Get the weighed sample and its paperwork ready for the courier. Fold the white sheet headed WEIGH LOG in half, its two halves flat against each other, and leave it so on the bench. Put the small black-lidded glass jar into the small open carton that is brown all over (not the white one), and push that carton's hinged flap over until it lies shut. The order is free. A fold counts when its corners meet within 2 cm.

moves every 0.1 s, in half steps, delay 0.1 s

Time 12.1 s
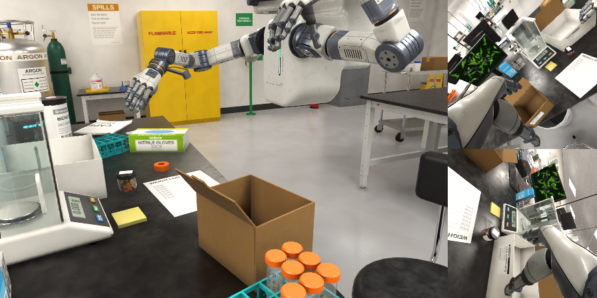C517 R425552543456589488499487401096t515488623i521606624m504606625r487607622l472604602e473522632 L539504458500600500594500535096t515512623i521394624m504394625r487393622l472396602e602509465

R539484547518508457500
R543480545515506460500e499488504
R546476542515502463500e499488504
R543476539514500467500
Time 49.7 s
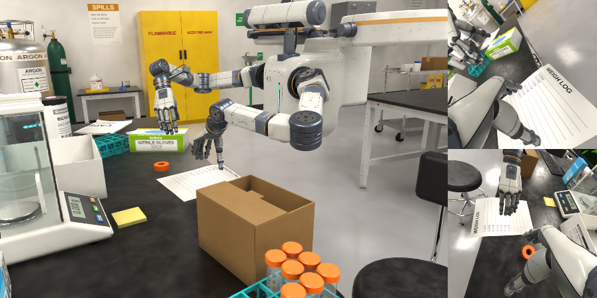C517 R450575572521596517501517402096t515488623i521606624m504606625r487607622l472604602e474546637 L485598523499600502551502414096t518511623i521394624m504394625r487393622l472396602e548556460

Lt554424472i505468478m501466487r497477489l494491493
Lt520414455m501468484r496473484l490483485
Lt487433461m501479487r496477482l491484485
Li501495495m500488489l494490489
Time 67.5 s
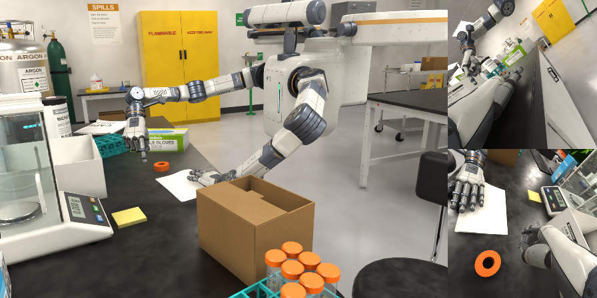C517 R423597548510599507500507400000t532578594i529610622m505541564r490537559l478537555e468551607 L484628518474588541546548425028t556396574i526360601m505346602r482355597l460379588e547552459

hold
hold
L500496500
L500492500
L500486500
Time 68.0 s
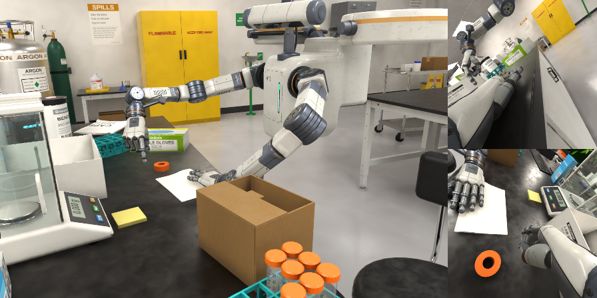C517 R423597548510599507500507400000t532578594i529610622m505541564r490537559l478537555e468551607 L484628518474587541546548425028t556396574i526360601m505346602r482355597l460379588e547552459

L500482500
L500480500
L500480500
L500484500501500499500
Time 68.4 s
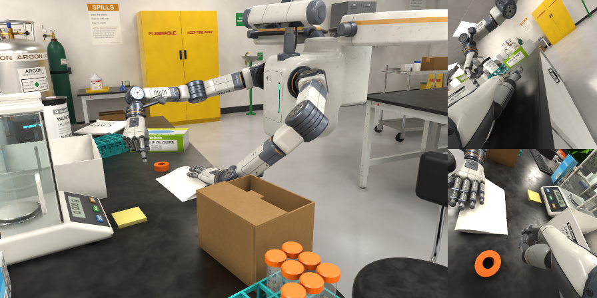C517 R423597548510599507500507400000t532578594i529610622m505541564r490537559l478537555e468551607 L484624518474587541546548426028t556396574i526360601m505346602r482355597l460379588e548549459

L500490500
hold
L500498500
hold
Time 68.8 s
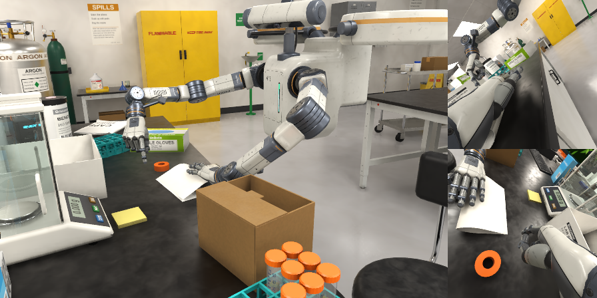C517 R423597548510599507500507400000t532578594i529610622m505541564r490537559l478537555e468551607 L484622518475587541546549426028t556396574i526360601m505346602r482355597l460379588e548548458

hold
Lm500504504l500498497
Lm500506506
Lm500506506
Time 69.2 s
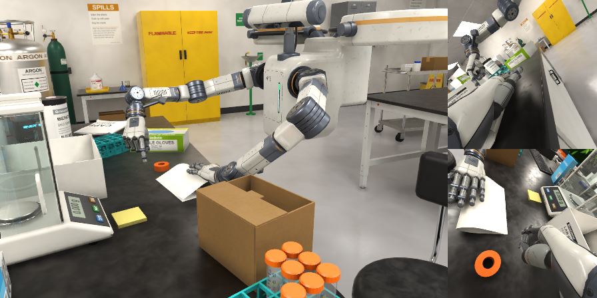C517 R423597548510599507500507400000t532578594i529610622m505541564r490537559l478537555e468551607 L484622518475587541546549426027t556396574i526360601m505349604r482355597l460379588e548547458

Lm500506506
Lm500505504
hold
Lm500502501
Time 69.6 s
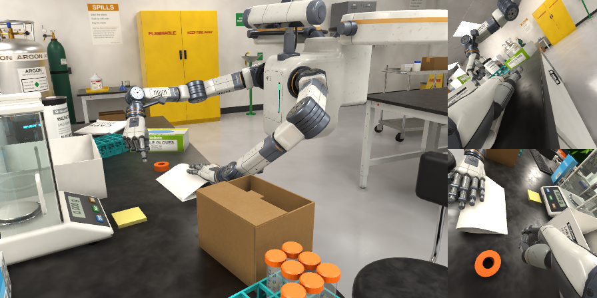C517 R423597548510599507500507400000t532578594i529610622m505541564r490537559l478537555e468551607 L484622518475587541546549426023t556396574i526360601m505356611r482355597l461380588e548547458

Lm500503502
hold
Lm500503502
hold
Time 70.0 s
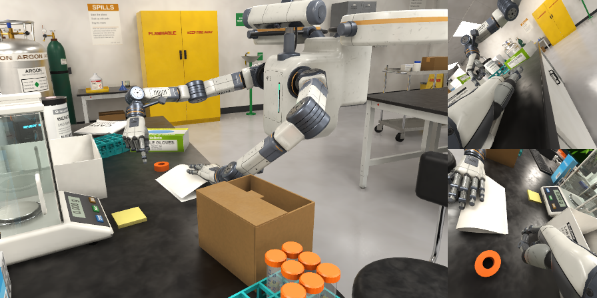C517 R423597548510599507500507400000t532578594i529610622m505541564r490537559l478537555e468551607 L484622518475587541546549426022t556396574i526360601m505359613r482355597l461380588e548547458

hold
R507500504500496500500
R519502506501494499500
R534502513501490496500 L500502500
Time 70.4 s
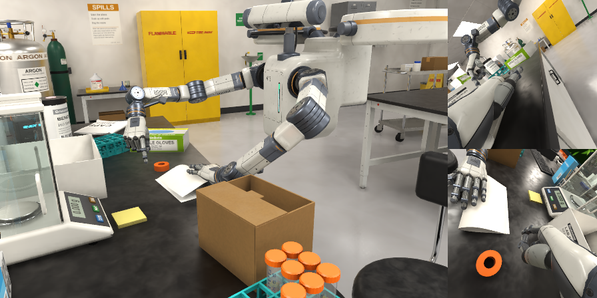C517 R424597548510599507502507400000t532578594i529610622m505541564r490537559l478537555e468551607 L484622518475587541546549426021t556396574i526360601m505361614r482355597l461380588e548547458

R550502519501484496500 L500506500
R568504527501478493500 L500508500
R580506531502474491500 L500508500
R589506533504472490500e512512555 L500508500
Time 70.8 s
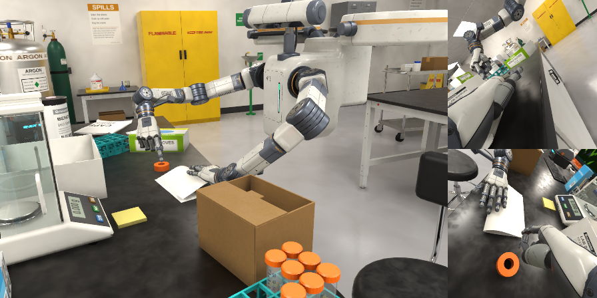C517 R436598553513599510516508402000t532578594i529610622m505541564r490537559l478537555e469555616 L484623518475587541546549426021t556396574i526360601m505361614r482355597l461380588e548548458

R588508532502472489500 L500508500e493498502
R569520526502478491500
R547534514501486493500
R524542503
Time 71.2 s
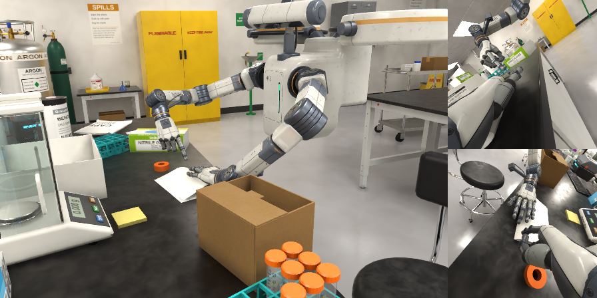C517 R454603559516598515534509406000t532578594i529610622m505541564r490537559l478537555e473559627 L484624518475587542546549426021t556396574i526360601m505361614r482355597l461380588e547548459

R510542498
R503534497
R500522497
R500510497
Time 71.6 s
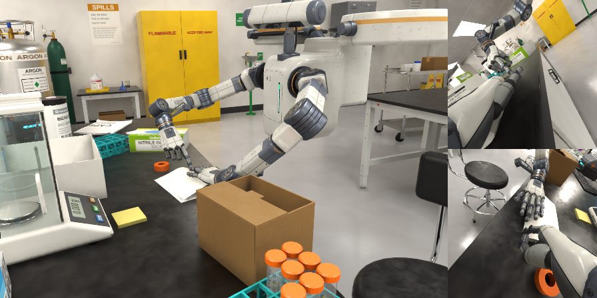C517 R455609559517597515535508407000t532578594i529610622m505541564r490537559l478537555e474562626 L484624518475587541546549426021t556396574i526360601m505361614r482355597l461380588e547548459

R500504500
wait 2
R500500500
R500502500
R501504501
